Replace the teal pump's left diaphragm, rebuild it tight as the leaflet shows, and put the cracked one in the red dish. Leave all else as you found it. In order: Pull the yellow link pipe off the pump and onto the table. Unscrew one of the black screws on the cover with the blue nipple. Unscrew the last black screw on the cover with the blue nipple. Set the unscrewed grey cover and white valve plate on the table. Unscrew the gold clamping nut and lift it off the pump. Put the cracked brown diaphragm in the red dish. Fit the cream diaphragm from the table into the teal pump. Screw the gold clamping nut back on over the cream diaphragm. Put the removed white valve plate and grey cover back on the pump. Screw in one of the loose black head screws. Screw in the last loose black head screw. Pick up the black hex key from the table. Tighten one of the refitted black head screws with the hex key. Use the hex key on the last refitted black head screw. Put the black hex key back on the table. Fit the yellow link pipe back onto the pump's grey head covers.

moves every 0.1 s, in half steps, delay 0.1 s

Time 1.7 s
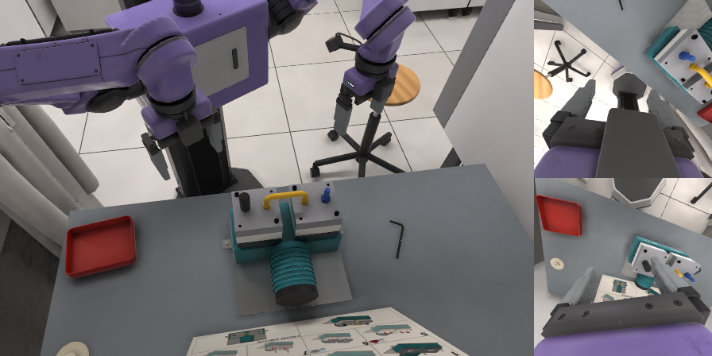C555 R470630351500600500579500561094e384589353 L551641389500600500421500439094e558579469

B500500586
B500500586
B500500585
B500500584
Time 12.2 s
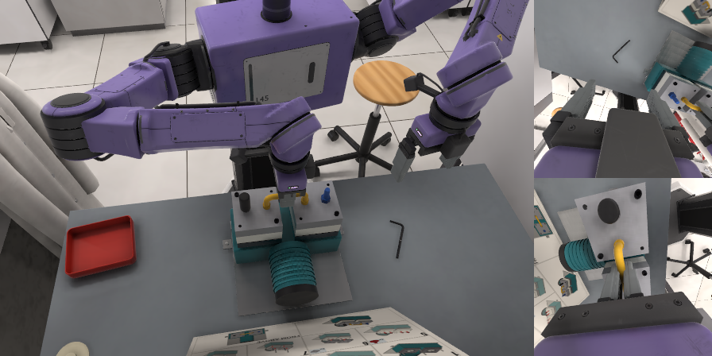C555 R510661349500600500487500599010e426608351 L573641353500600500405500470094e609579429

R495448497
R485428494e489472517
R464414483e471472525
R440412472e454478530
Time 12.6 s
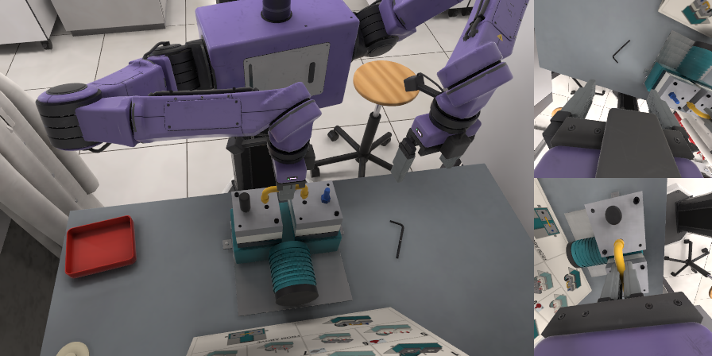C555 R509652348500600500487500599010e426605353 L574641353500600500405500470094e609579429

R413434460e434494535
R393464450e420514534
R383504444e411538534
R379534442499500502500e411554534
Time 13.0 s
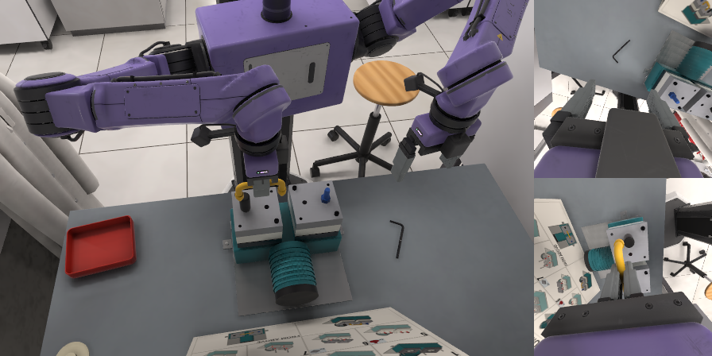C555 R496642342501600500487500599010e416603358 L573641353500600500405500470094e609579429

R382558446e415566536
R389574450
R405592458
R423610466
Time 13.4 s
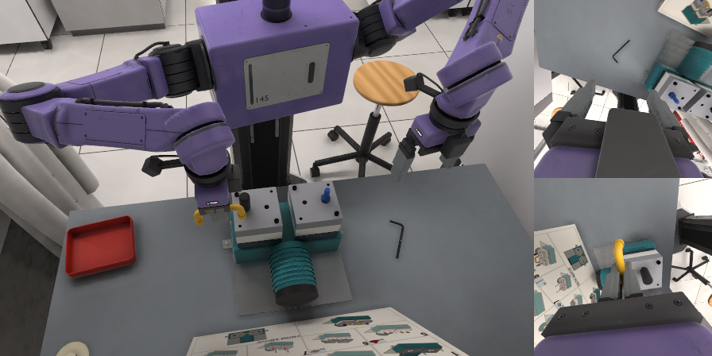C555 R477651333501600500487500599010e402613363 L573641353500600500405500470094e609579429

R443626476
R458636482
R471638487
R478638490
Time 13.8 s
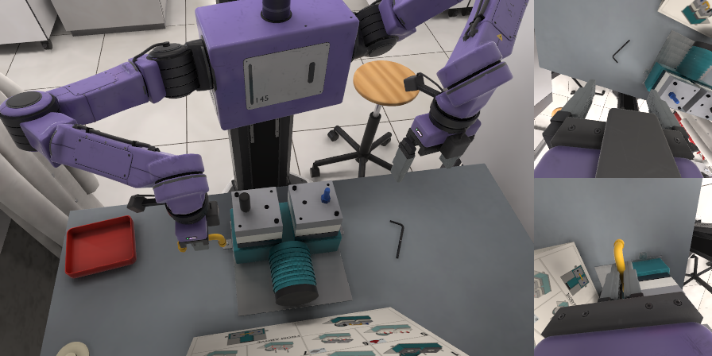C555 R468671328500600500487500599010e395623368 L573641353500600500405500470094e609579429

R485624494e490544506
R490608497
R494580499
R498554499
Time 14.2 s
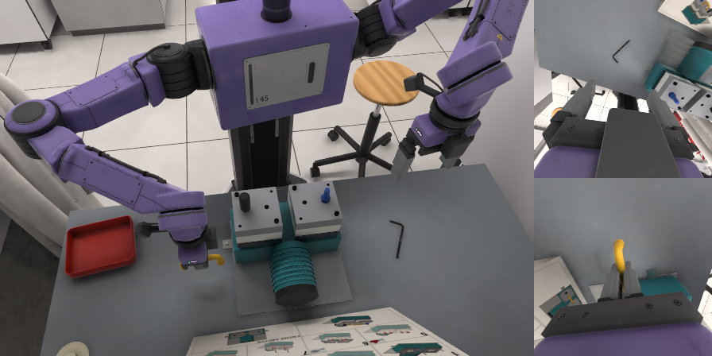C555 R465691327500600500487500599010e393629369 L573641353500600500405500470094e609579429

R500532500
hold
R500508500
R500504500500500500529
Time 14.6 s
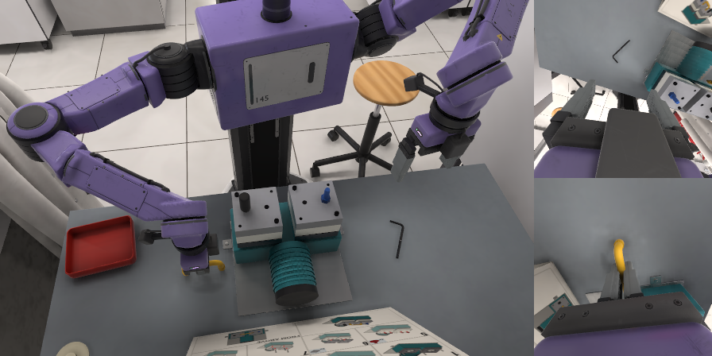C555 R465697327500600500487500599010e393631369 L573641353500600500405500470094e609579429

hold
hold
hold
hold
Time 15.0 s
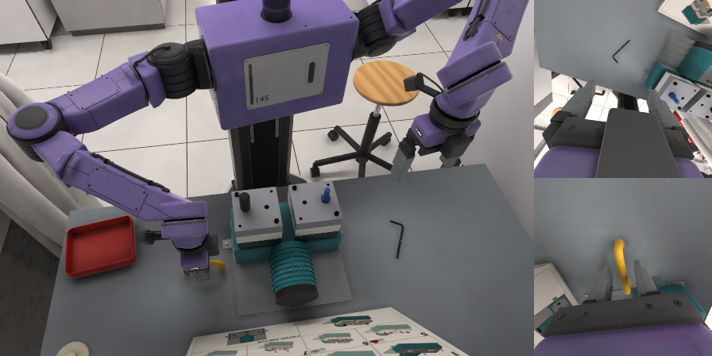C555 R465697327500600500487500599039e393632369 L573641353500600500405500470094e609579429

hold
hold
hold
R500488500 L494502499500518500460
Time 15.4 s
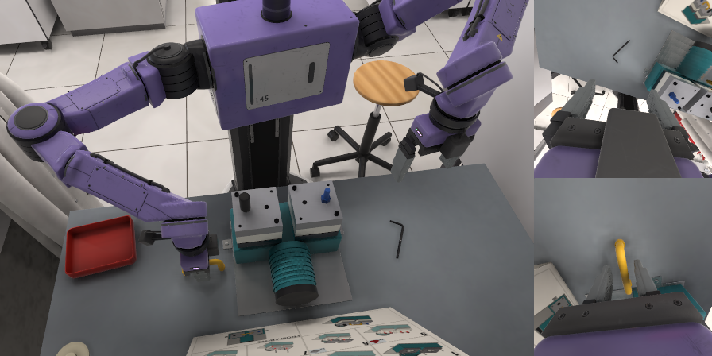C555 R465697327500600500487500599039e393632369 L573641353500600500405500470094e609579429

R500480500 L488504498500540500460
R500472500 L478506495500574500460
R501472503 L468508492500604500464e518534466
R500478500 L463512489500626500500e521544457
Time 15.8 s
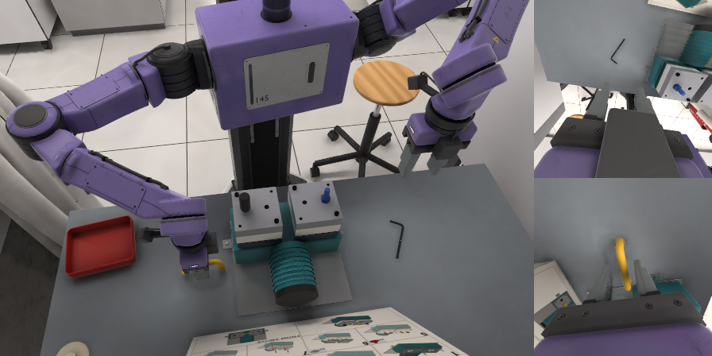C555 R465694327500600500487500599039e393631369 L571642353500600500400500495030e610580428

L459514487500636500500e518548453
R500496500 L458514489500638500500e514546453
L458512489500640500500e509546453
L458512489500640500500e508546452
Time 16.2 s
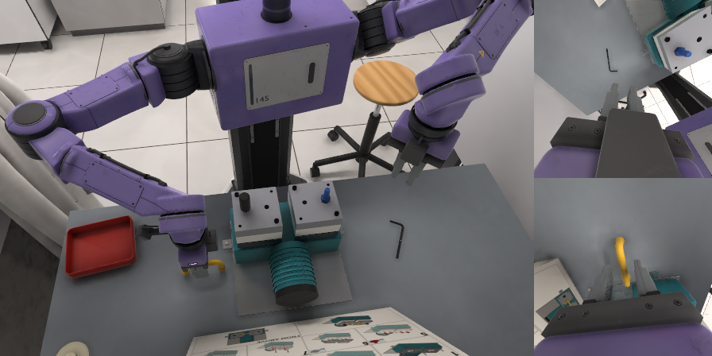C555 R465692327500600500487500599039e393630370 L565644351500600500424500565019e613587420

L458512489500642500500e503548452
L456514488500642500500e500550453
L456514488499640502500e496550452
L456514488499640502500e494552452
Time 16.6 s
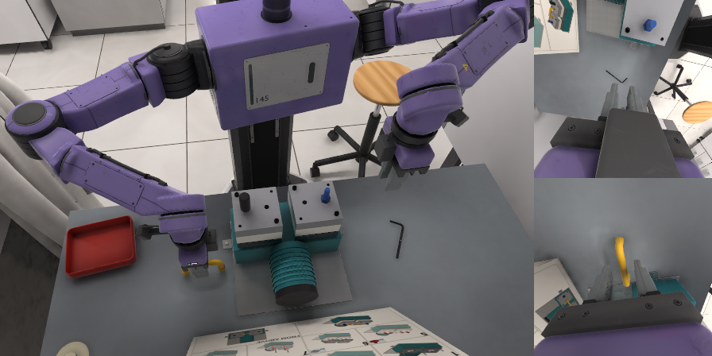C555 R465692327500600500487500599039e393630370 L558646349501600500494500600019e613595412

L458512489500640500500e491552452
L458512489500642500500e487554452
L456512488500642500500e483556452
L456514488500640500500e480560453
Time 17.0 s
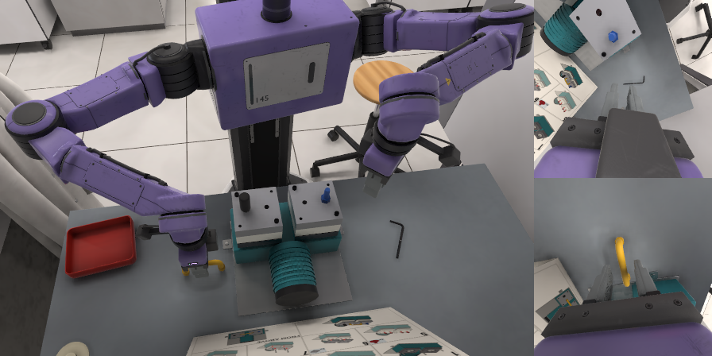C555 R465692327500600500487500599039e393630370 L551648347500600500567500574019e612603404

L456514490500640500500e478558456
L457514491500640500500e473560456
L457512491499640502500e472560460
L458512489499640502500e467564460
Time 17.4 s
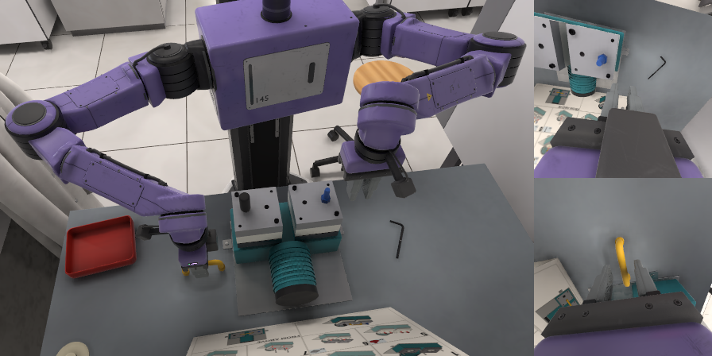C555 R465692327500600500487500599039e393630370 L544650345501600500600499504019e608612397

L459512487500634500500e462562461
L466510491500612500500
L474508493500584500500
L486506497500550500500
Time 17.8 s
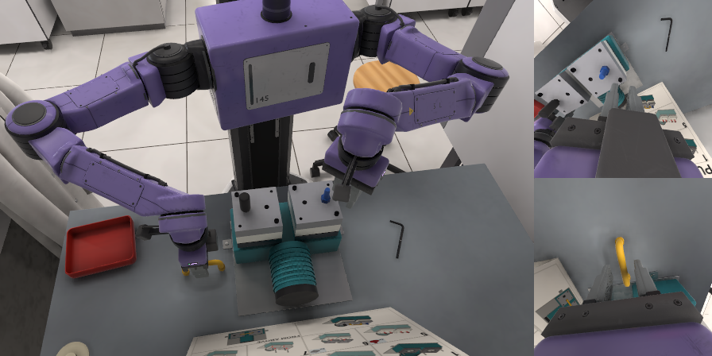C555 R465692327500600500487500599039e393630370 L537652343500600500578500438019e602622391

hold
hold
hold
hold
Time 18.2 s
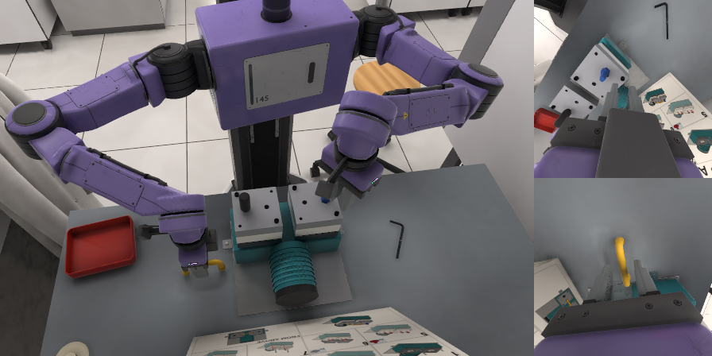C555 R465692327500600500487500599039e393630370 L536652343500600500567500426019e601625389

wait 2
L500508500
L499516502
L501528503
L501538503
L502542501
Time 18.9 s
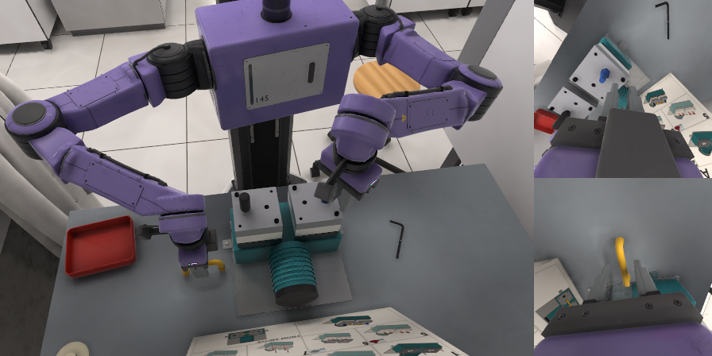C555 R465692327500600500487500599039e393630370 L536654343500600500567500426019e601626389

L500542500
L500538500e504536500
L500536500e500534500
L500526500
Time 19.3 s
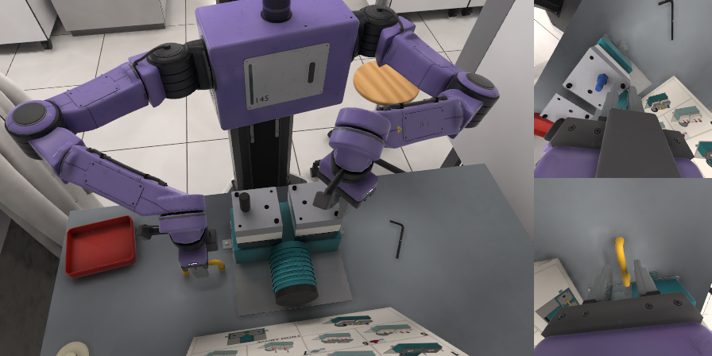C555 R465692327500600500487500599039e393630370 L536661343500600500567500426019e602631389

L500518500
L500510500
hold
hold
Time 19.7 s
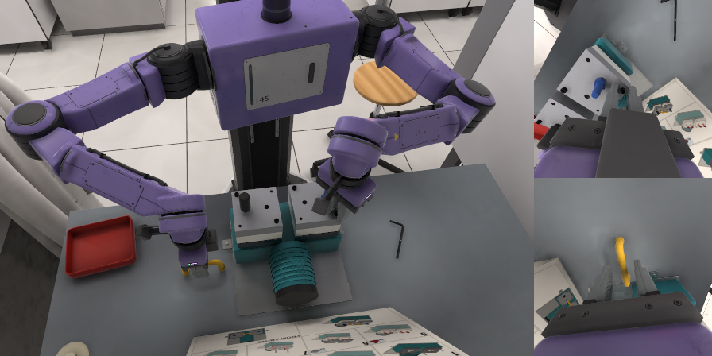C555 R465692327500600500487500599039e393630370 L536665343500600500567500426019e602635389

hold
L502500501500500500481
hold
hold
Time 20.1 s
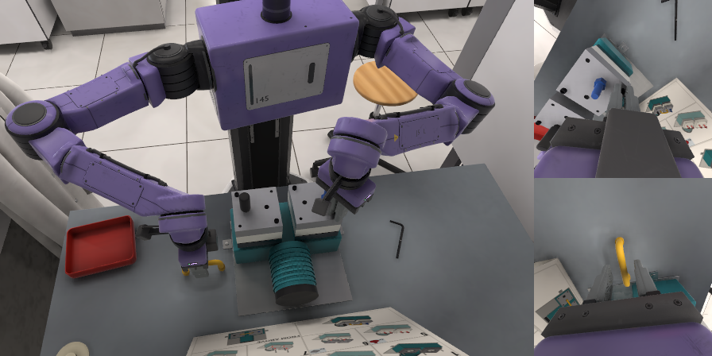C555 R465692327500600500487500599039e393630370 L536665343500600500567500426008e602635389

hold
hold
hold
L500500500500450500500
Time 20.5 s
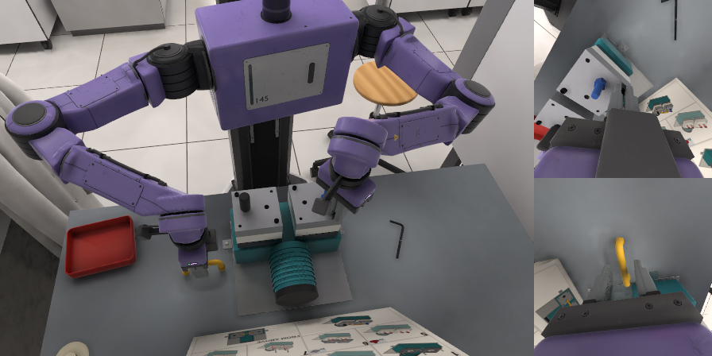C555 R465692327500600500487500599039e393630370 L536665343500600500567500426008e602635389

L500500500500400500500e509464505
L500500500500360500500
L500500500500348500500
L500500500500342500500e506436510
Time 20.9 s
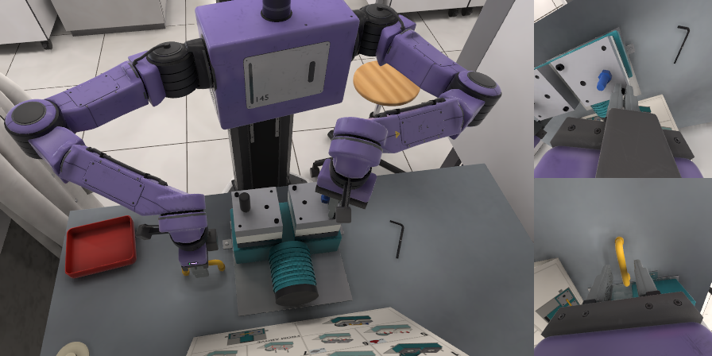C555 R465692327500600500487500599039e393630370 L536665343500600500595500470007e603630390

L500500500500342500500
L500500500500340500500e501436514
L500500500500342500500
L500500500500342500500e496436516
